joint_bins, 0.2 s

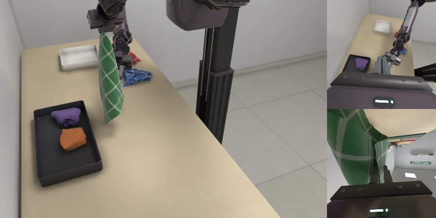R joints 60 39 -112 106 23 4 53, 424 100 221, 32 94 -15, -95 32 -5, 12. L joints 129 64 -124 117 -36 37 -103, 463 105 428, 7 -74 -67, -100 -10 0, 2. Torso joints 850. Base. Camera 620 1109 803, -30 -75 -60, -93 37 0

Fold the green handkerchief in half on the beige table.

127 127 127 121 125 138 130 27 128 128 128 128 128 128 128 7 128 128 128 128
